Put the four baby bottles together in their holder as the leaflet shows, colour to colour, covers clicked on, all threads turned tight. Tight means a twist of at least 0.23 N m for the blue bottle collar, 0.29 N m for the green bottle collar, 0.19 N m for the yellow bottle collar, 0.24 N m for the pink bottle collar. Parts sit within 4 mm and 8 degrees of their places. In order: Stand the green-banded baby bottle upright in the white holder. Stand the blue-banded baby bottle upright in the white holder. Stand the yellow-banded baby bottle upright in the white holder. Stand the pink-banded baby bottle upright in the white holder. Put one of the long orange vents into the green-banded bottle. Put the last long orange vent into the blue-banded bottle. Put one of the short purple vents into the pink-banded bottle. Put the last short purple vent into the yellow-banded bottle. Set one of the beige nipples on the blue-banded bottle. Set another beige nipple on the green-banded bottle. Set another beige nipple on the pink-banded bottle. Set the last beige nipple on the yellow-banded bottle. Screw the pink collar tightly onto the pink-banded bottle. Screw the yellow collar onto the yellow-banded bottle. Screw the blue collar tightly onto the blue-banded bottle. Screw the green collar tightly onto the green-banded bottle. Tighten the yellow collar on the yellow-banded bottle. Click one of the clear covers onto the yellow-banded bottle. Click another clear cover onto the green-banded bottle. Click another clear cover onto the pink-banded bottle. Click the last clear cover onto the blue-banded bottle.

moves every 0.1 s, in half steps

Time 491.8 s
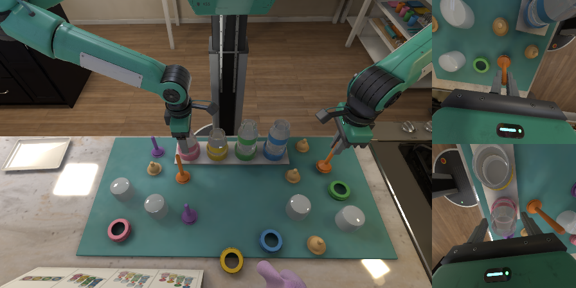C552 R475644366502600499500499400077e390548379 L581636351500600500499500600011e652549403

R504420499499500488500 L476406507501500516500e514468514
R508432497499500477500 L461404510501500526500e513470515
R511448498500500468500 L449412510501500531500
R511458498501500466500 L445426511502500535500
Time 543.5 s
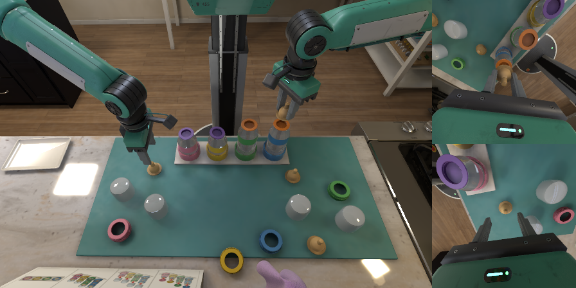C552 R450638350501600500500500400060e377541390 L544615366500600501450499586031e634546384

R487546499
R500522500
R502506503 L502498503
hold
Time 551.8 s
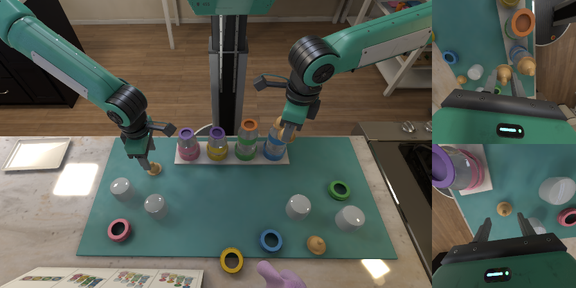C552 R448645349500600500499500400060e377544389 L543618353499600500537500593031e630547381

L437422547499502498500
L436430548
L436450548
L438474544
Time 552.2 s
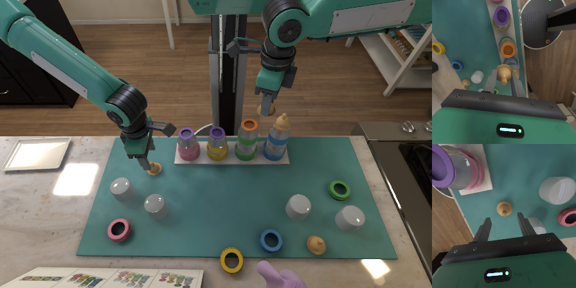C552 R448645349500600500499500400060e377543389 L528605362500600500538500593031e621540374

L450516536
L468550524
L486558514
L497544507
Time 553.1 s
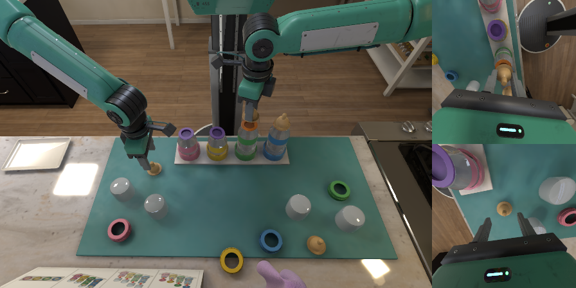C552 R448645349500600500499500400060e377543389 L522616366500600500538500593031e613547371

hold
hold
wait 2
L501514502
R501502502 L503530501
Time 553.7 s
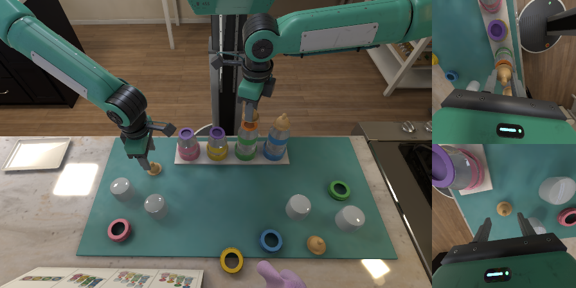C552 R448645349500600500499500400060e377543389 L521618366500600500538500593031e612548371

R501518502 L503530501e494508499
R503536501 L501524502e494508499
R502548503 L500518500
R501550504 L501516502
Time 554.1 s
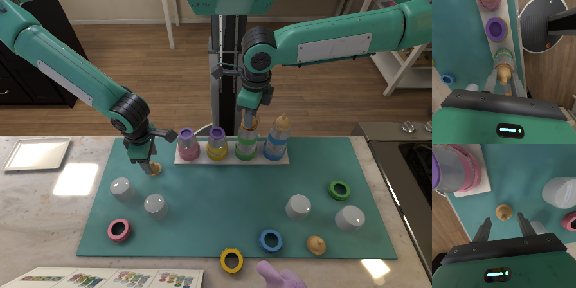C552 R448652349500600500499500400060e379548388 L522624366500600500538500593031e612550371

R501538502
R501522502
R502510503
hold
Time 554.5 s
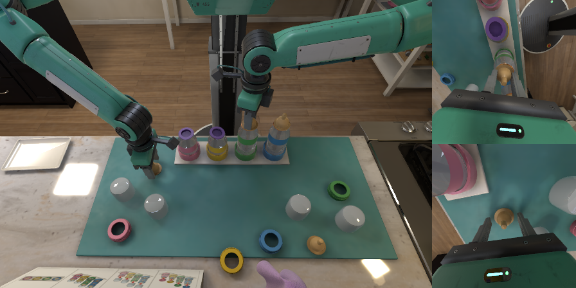C552 R448658349500600500499500400060e381551387 L522624366500600500538500593031e612551371

hold
R501496502497500499465 L502502503500500500519
hold
R501498502500500500500
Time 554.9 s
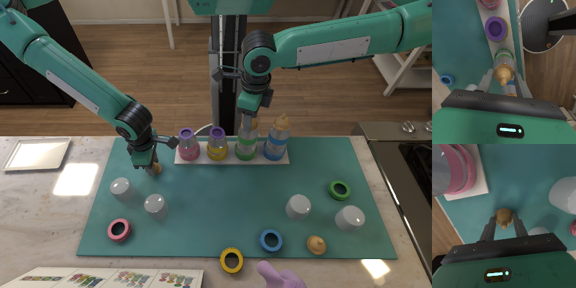C552 R448658349501600499499499400032e380551387 L522625366500600500538500593050e612551371

hold
hold
R501498502500500500492
L501494502
L501476502
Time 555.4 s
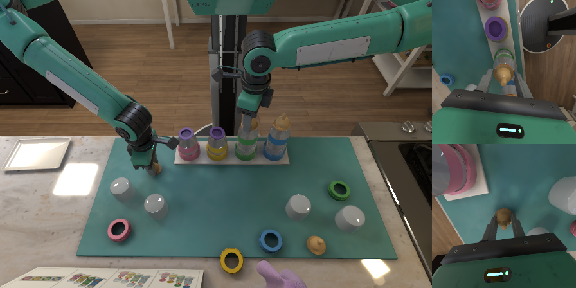C552 R448658349501600500499500400031e380551387 L522625366500600500538500593050e612551371

R502494503 L501458502
R502478503 L505448497500504500500
R506456506 L512450485500508500500
R521432513 L521474464500516500500
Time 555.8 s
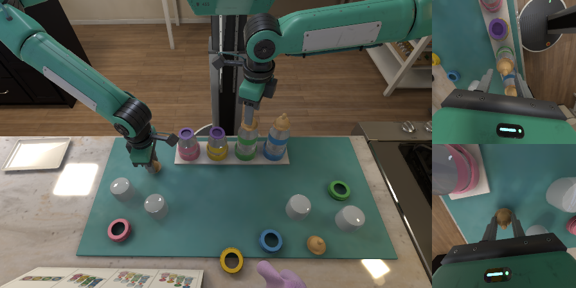C552 R449654349501600499499499400031e379549388 L522615364500600500540500591050e613546371

R536414521e499456496 L532506447500526500500
R548410528 L539526433500532500500
R556410530 L542534423500536500508
R557412531 L546538421500536500500
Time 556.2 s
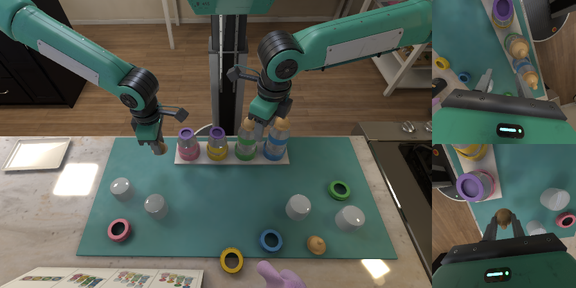C552 R458635355501600499499499400031e379540387 L531619350500600500560500580058e618546373

R556412533 L543538421500538500500
R555422535e523460480 L542536423498538501500
R557438534 L542534423498536501500
R549472530 L543536421498536501500
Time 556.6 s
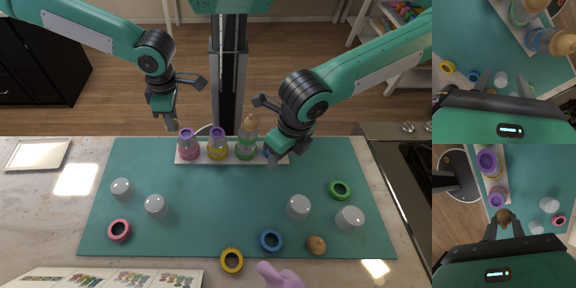C552 R470618362501600499499499400031e384532383 L541627333500600500580500560058e620549375

R537508523 L543538421498538501500
R521532513 L543536421500538500500
R509538506 L540534423500538500500
R501524504 L540534423498538501500
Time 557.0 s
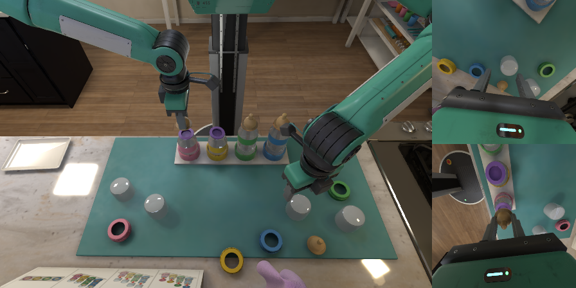C552 R475623365500600500499500400031e389535380 L551636315500600501593500535058e617553374

R501508504 L540534423498536501500
L539534426498536501500
L537532429497534499500
L530524444497526499500
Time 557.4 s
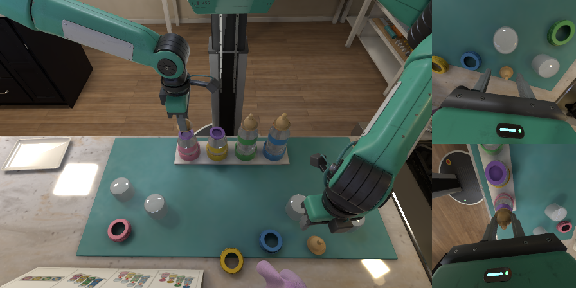C552 R475625366501600500499500400031e389536379 L560644299499600501600500509058e610558371

R498498501 L519516463498518501500
L508506483498510501500
hold
hold
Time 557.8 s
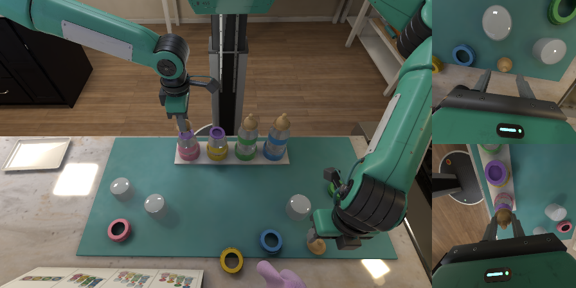C552 R475625365501600500499500400031e389536380 L563647294499600501600501501058e606560370

hold
hold
hold
L498498501
hold
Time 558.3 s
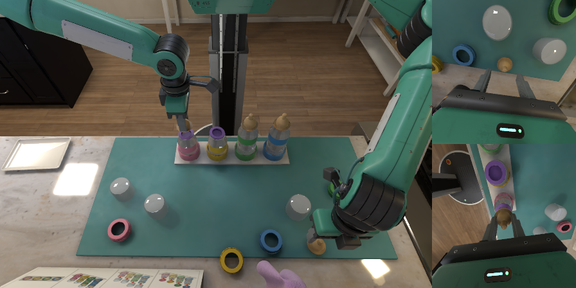C552 R475625365501600500499500400031e389536380 L563647294499600500600501501058e606560370

hold
hold
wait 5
R501514504 L502518503499500498500
R500528507498500501500 L503540505501500497500
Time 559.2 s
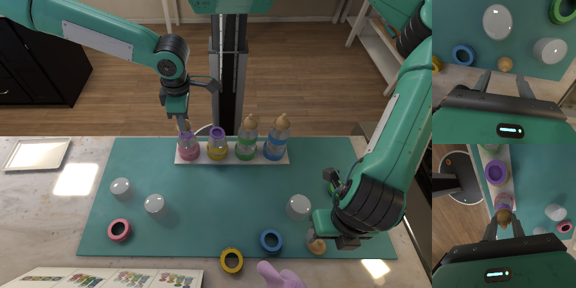C552 R475625365501600500499500400031e389537379 L563647294499600500600501501058e606561370

R501530504 L503554505
R499524503 L502552503
R499520503 L499538503
R501516504 L501522504
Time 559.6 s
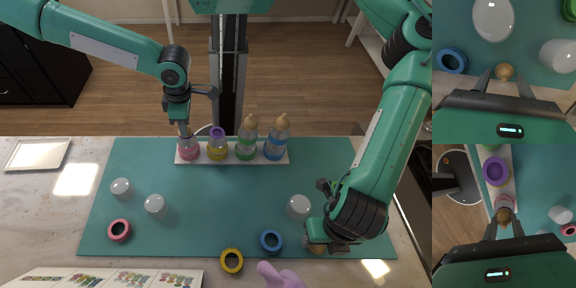C552 R475632366500600499499499400031e390540379 L563659294500600501600500501058e601567370

L501508504
R501500502 L499502503
hold
L501498502499500498467
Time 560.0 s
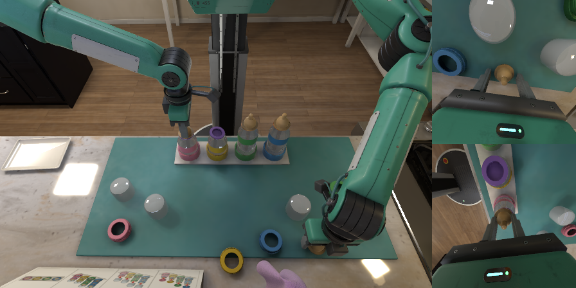C552 R475633366500600499499499400031e390541379 L563660294500600501600500501058e600568370

hold
hold
hold
R499498503500500500519
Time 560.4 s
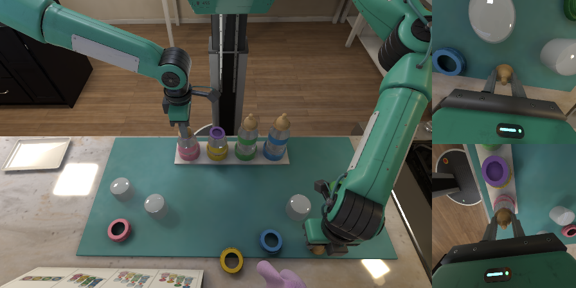C552 R475633366500600499499499400031e390541379 L563660294501600500600499501031e600567370

L499498503500500500492
hold
hold
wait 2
R501496502 L501494504
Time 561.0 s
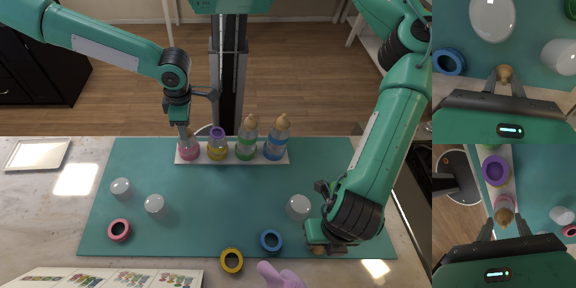C552 R475633366500600499499499400050e390541379 L563661294501600501600499501031e600568370

R501478502e502482496 L501478504
R500458500500498500500 L497456509500498500500e514476496
R495448496500496500500 L485436524500492500500e524460496
R489448488500490500500 L472426541500486500500
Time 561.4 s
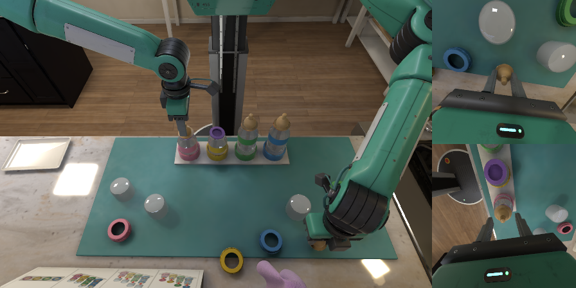C552 R475626365500600499501499400050e389535379 L562652296501600500600499503031e605562370

R477474472500482500500 L454442560500478500500
R468500456500472500500 L441458573501472502500
R460518445500466500500 L435470580503468501500
R458524441500464500528 L435472580502468499500
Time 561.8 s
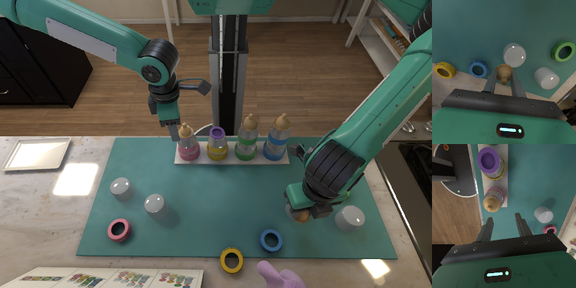C552 R469624356501600499520499402050e386534382 L550642310501600500597499523031e611556371

R455526441501464502500 L435472582500468500500
R457524442500464500500 L437472581500470500500
R458524441498464501500 L437472581500470500500
R457524440498462501500 L435472582500468500500
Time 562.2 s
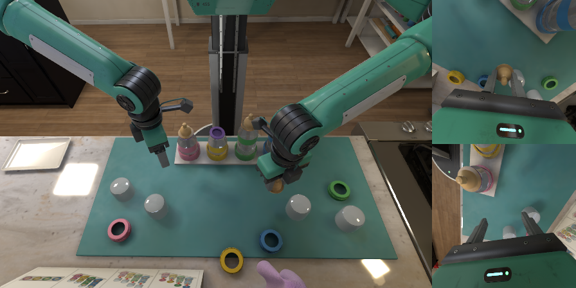C552 R459630342500600500546500411078e384537383 L535636326501600500589499545031e611553371

R460524440500462500500 L435472580501468502500
R460526440500464500500e511512491 L435472580501468502500
R458526441497464499500 L437472578502468499500e465496487
R457522440497462499500 L438472580502468499500e459494486
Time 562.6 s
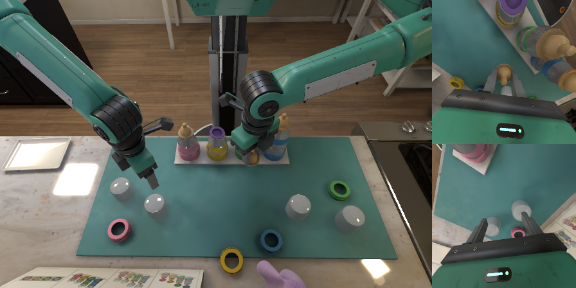C552 R450636328500600499569499427078e385539382 L520631343501600500576499565031e605552368

R458522441500462500500 L437470581500468500500e454492485
R458526441500462500500 L437474581500470500500e449498486
R459524439498464501500 L439478577500470500500e446506488
R460524440498464501500 L444486571500472500500
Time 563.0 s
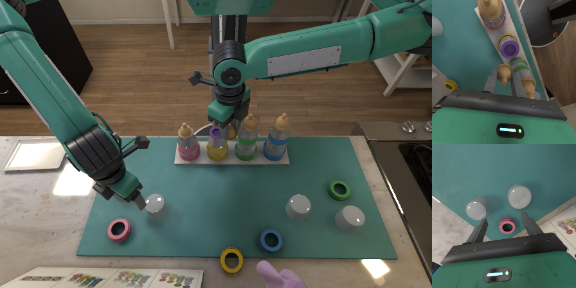C552 R441641314501600500586499449078e389544380 L505625359501600500559499581031e595551365

R461530442498464501500 L461502553500480500500
R463534448498466501500 L478516532500488500500
R474536462498474501500 L491514516
R488532479498486501500
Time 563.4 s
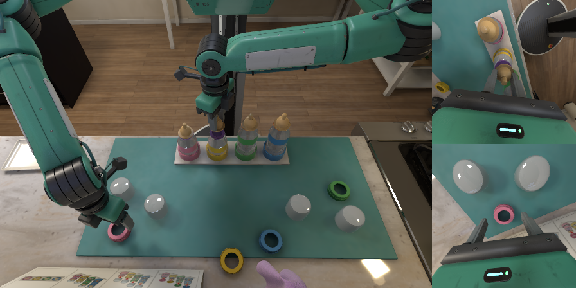C552 R434648303501600500595499470078e394551377 L498627367501600501550499587031e588554364

R497520492498494501500
hold
hold
R501498504500500500500
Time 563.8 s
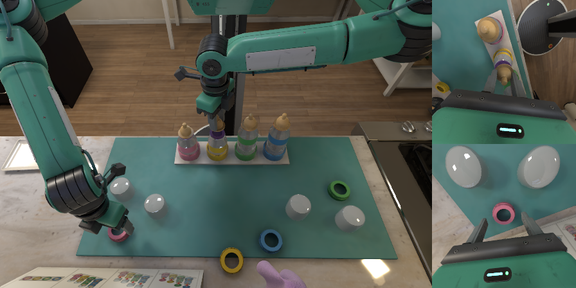C552 R433651301500600499596499474078e396553377 L499627367501600501550499587031e588554364

hold
hold
hold
hold
R504496502 L505498504
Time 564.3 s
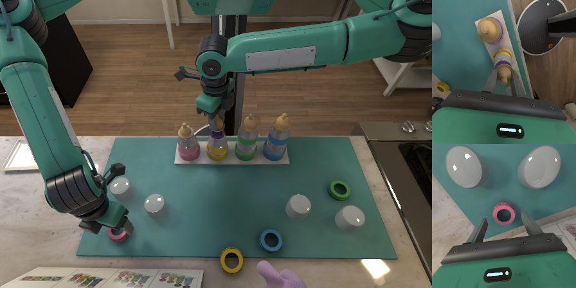C552 R433652301501600499596499474078e396553377 L499627367501600501550499587031e588554364

R505494504 L507498503
hold
hold
hold
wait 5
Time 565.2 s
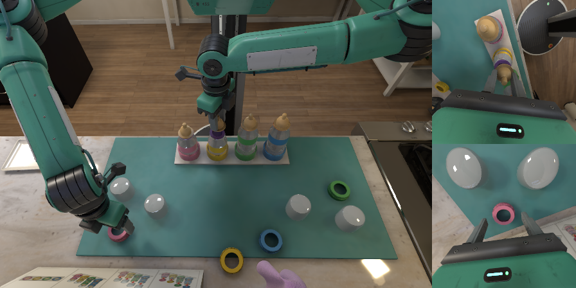C552 R433651301501600499596499474078e396553377 L499627367501600501550499587031e589554364

R501512502 L502514499499498503500
R498526501 L501528497
R500532500 L502530499
R502528499 L500522500498500501500
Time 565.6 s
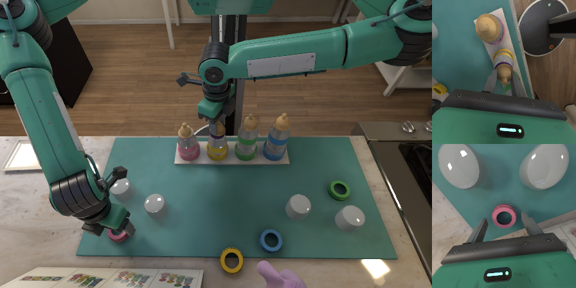C552 R433656301501600499596499474078e397556376 L499632366500600501549499587031e589557365

R502522503 L501518502
R501512504 L502514503
R502506503
hold
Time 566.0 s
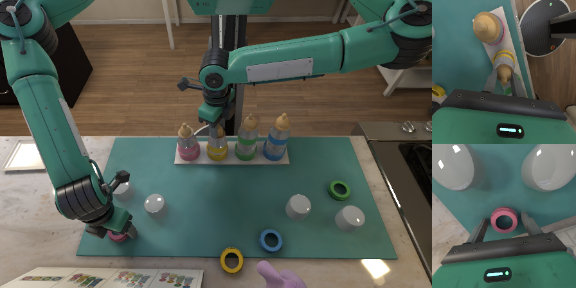C552 R433660301501600499596499474078e399559376 L499635366500600500549500587031e589559365

hold
R501496502500500500472
hold
hold
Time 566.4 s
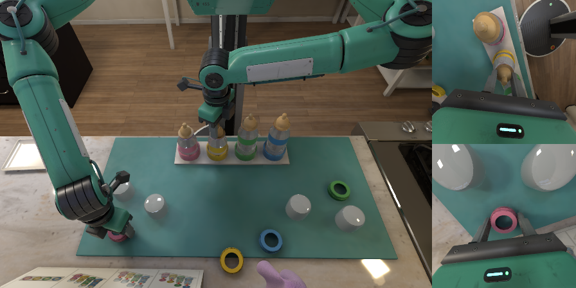C552 R433660301501600499596499474059e399559376 L499635366500600500549500587031e589559365

hold
L503502501500500500519
hold
L501500502
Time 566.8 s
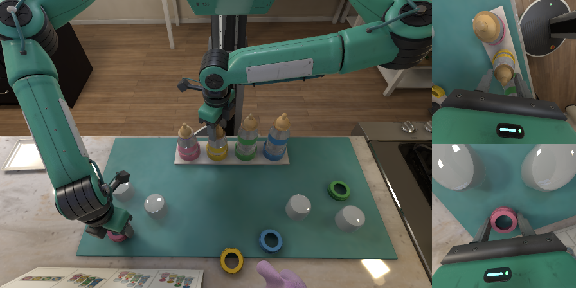C552 R433660301501600499596499474059e399559376 L499635366500600501549500587050e589559365

L502498503498500501500
L502496503
R502498503
R502494503 L501494502
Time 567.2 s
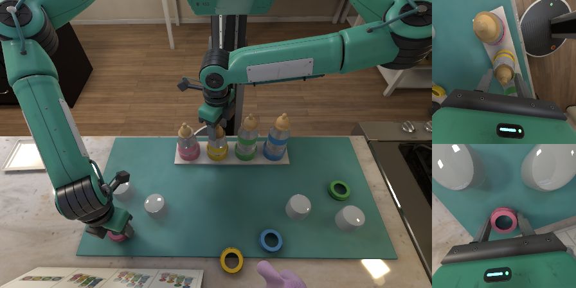C552 R433660301501600499596499474059e399559376 L499635366500600500549500587050e589559365

R502478503 L501478502
R504458507500498500500 L504456502
R515436519500488500500 L507438503500498507500
R524424532500480500500 L511434502498494516500
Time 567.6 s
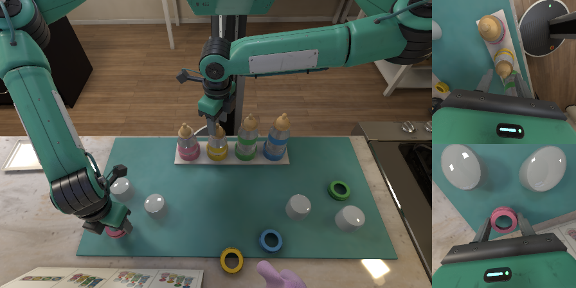C552 R434653303501600499597499477059e395554377 L499627366498600500549501587050e591555365

R533432545500472500500 L520444501498492526500
R538448554500466500500 L524458500498490533500
R541462557503464501500 L526468499500488536500
R539466558503464501500e489476505 L526472499500488536500
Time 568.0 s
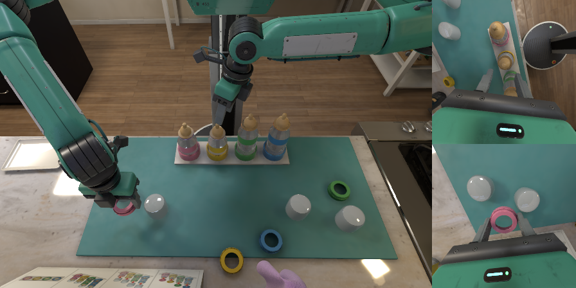C552 R441641314500600499600500501059e388546380 L503617366476597497540513591050e609555370

R538468556500464500500e488476508 L523474499500488536500
R538466556500464500500e490478507 L524472500501488538500
R538468556502466499500e493480504 L524470500501488538500
R538470556502466499500e495484503 L526472502503490537500
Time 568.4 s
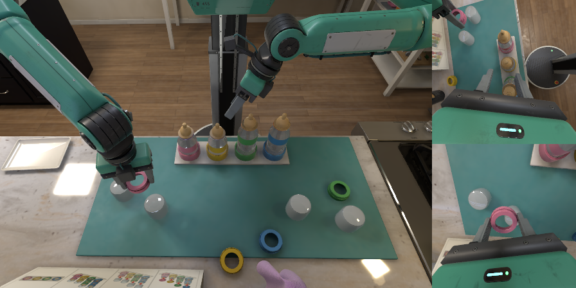C552 R449634326500600499596500528059e385540383 L509611365450587493527523594050e627559381

R538466554500464500500 L525468498503490537500
R538466554500464500500 L525470498504490538500
R538468556502466499500 L524470500506492537500
R538466556502464499500 L526468499506492537500
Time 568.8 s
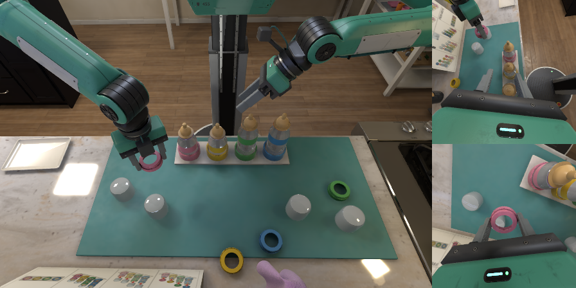C552 R456628336501600499587500550059e383536384 L514605365432572490515526595050e642563395

R538468556500464500500 L524468500506492537500e552506559
R538468556500466500500 L524470503506492537500e546506558
R538468556500464500500 L525472505507492539500e540512560
R538468556500464500500 L525472505507490539500
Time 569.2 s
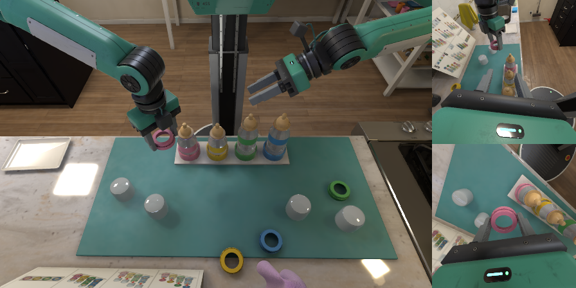C552 R465621350501600499568500573059e384532384 L520598365413548488500525597050e652565409

R538472556501464502500 L523474506508490538500
R537478555500464500500 L522478512508490538526
R535492551502468499500 L518484517508488538500
R528506546502472499500 L516492523509486535500
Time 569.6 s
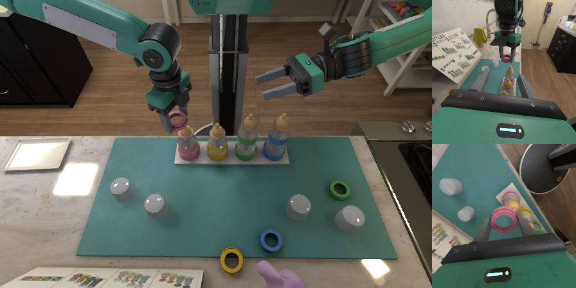C552 R472617361501600499546501589059e387530382 L525593367405524482486518597075e657572423

R518522531500482500500e519508485 L505508535510482532500
R508530519500490500500 L494526548511476527500
R503520508 L480548559508472516500
L467564566507468507500
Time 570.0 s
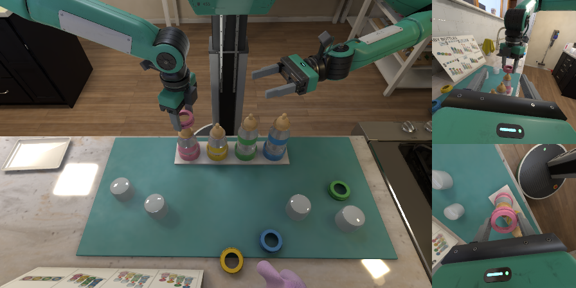C552 R475621366500600500538500593059e389532379 L525599376406508466467507594076e656586439

L461572567508468504500e470566549
L460572566508466504500e455586569
L457572558507466503500e439598582
L453572548508464502500
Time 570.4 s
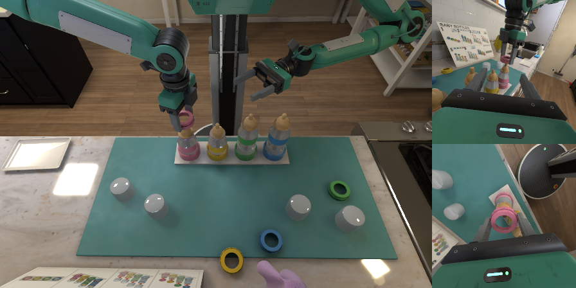C552 R475622366501600500538500593059e389532379 L517613388416507447447502585076e646604454

L448568530509462499500
L445558515508462497500
R498500501 L445552504508464497500
L445548494508464497500
